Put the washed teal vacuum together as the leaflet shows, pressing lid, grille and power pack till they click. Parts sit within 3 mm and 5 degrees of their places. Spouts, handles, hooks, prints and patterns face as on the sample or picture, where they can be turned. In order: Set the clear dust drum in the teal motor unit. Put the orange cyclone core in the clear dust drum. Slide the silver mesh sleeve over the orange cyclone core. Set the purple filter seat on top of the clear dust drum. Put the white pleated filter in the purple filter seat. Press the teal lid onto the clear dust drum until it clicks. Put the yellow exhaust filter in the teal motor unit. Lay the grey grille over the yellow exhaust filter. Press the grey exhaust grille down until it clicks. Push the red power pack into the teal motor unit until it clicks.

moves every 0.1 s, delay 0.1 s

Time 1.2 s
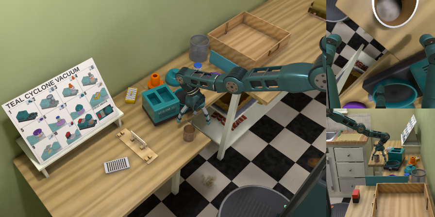C549 R538793496500600500417500556148t500416653i573542653m427542653e574710471

hold
R498499501501499501500
R495499503502497502500
R491497506503494504500
R487494509504491506500
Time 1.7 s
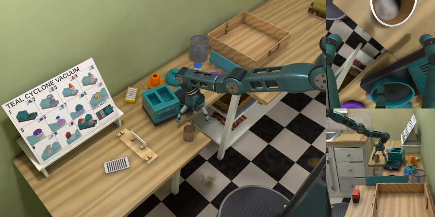C549 R536793497498600502416497554148t500416653i573542653m427542653e574711471

R486493510506488507500
R485490511507486508500
R486488511506484507500
R488486510506483505500
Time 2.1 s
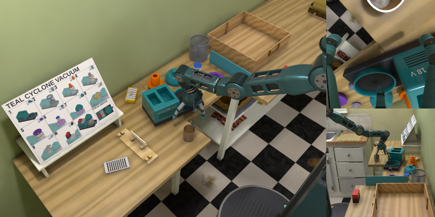C549 R530789501486599509408484536148t500416653i573542653m427542653e576715468

R489485510507483504500
R491485509506483503500
R494485508506483501500
R496484508506482500500
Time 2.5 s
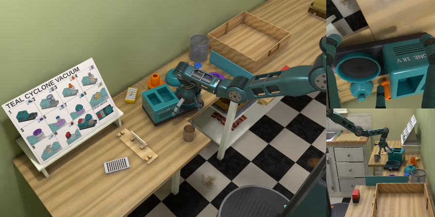C549 R525782506478597512403477509148t500416653i573542653m427542653e577718466

R498483508506482499500
R499483508506483498500
R501482507505483497500
R503481507505483495500
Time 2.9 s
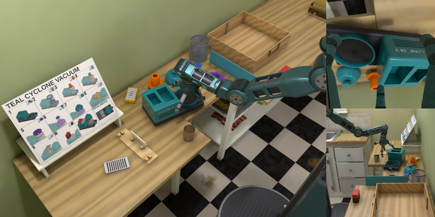C549 R524775509476596515404479482148t500416653i573542653m427542653e578720464

R505480507505483494500
R506480506505483494500
R508479506504483493500
R510478506503483492500
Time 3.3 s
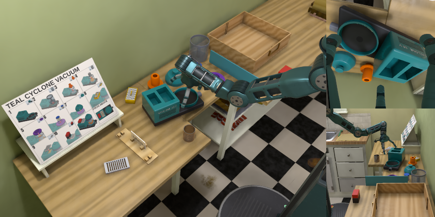C549 R527766512481597516411489456148t500416653i573542653m427542653e578721463

R512477506502483492500
R514477505500484492500
R514477505499484491500
R513477504497483491500
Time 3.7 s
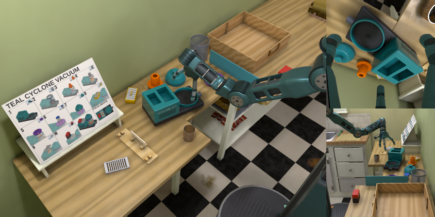C549 R533756514489598513424500435148t500416653i573542653m427542653e579721463

R512479503495483492500
R511482502494484493500
R507486503494486495500
R503489504495487497500
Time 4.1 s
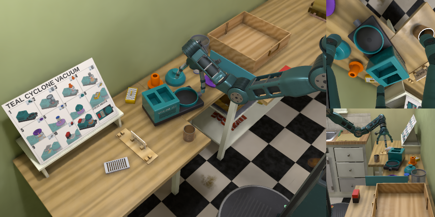C549 R538747516498600505442502418148t500416653i573542653m427542653e579719466

R497492507497486498500
R492493511498484499500
R488494512499483500500
R486496512500482500500
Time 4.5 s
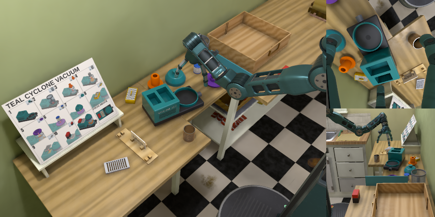C549 R536744519500600500462500407148t500416653i573542653m427542653e578716469

R484497510501481500500
R484498509501481500500
R483499507500482501500
R483500505500482501500
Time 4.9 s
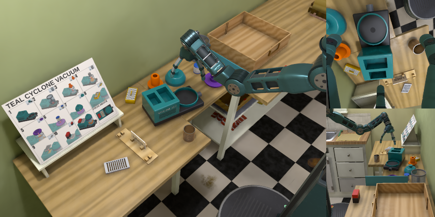C549 R529743523501600500490500401148t500416653i573542653m427542653e576713471

R483501504500481501500
R482502504500481501500
R484504503501483500500
R487506502501485500500
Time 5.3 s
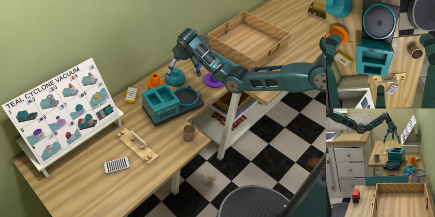C549 R521743525500600500518500402148t500416653i573542653m427542653e575710472

R491507501500488501500
R495506500500491501500
R499504500500495500500
R500502500500498500500
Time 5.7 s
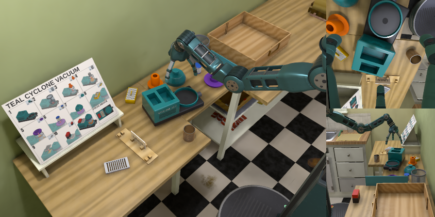C549 R518746526500600500534500406148t500416653i573542653m427542653e574710472

hold
hold
hold
B500500496
B500500485
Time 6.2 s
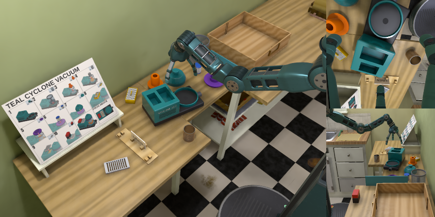C549 R518746526500600500535500406148t500416653i573542653m427542653e575710472

B500500470
R501500501 B500500456
R502500502 B500500445
B500500436
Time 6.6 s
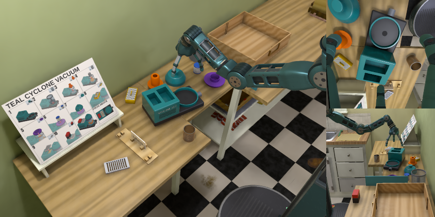C549 R529746538500600500525500403148t500416653i573542653m427542653e579710478

B500500430
R501499500 B500500427
B500500428
B500500431
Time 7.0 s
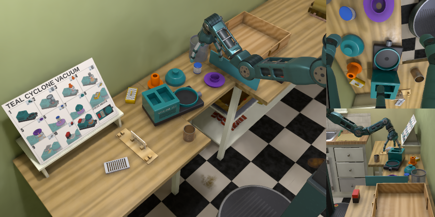C549 R558746561500600500504500400148t500416653i573542653m427542653e593710491

R500500500 B500500438
B500500447
R499500500 B500500458
R498500499 B500500472
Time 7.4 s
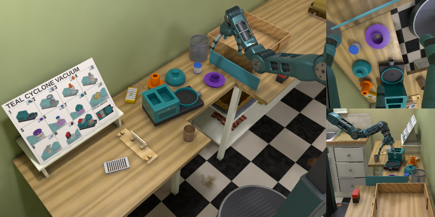C549 R585746575500600500486500401148t500416653i573542653m427542653e608710501

B500500487
R497500499 B504500497
B514500501
B526500501
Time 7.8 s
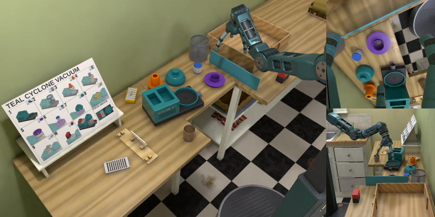C549 R589746578500600500483500402148t500416653i573542653m427542653e612710503

B538500501
B548500501
B556500501
B561500501
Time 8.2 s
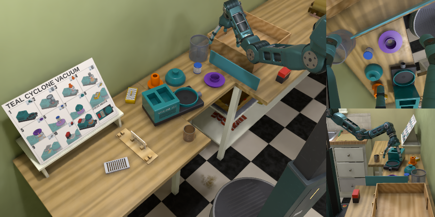C549 R581746594500600500483500401148t500416653i573542653m427542653e605710517

B564500501
B564500501
B561500501
B556500501
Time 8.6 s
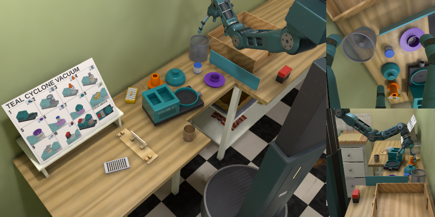C549 R569746619500600500483500401148t500416653i573542653m427542653e593710542

B549500501
B539500501
B527500501
B515500501
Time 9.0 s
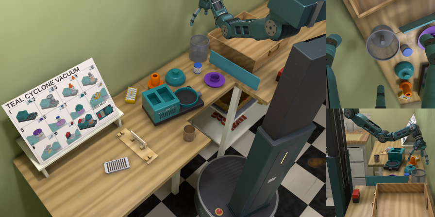C549 R560747638500600500483500401148t500416653i573542653m427542653e583710561

hold
R502497496
hold
hold
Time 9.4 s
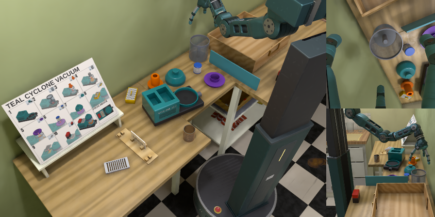C549 R559746638500600500484500401148t500416653i573542653m427542653e581710564

hold
hold
hold
hold
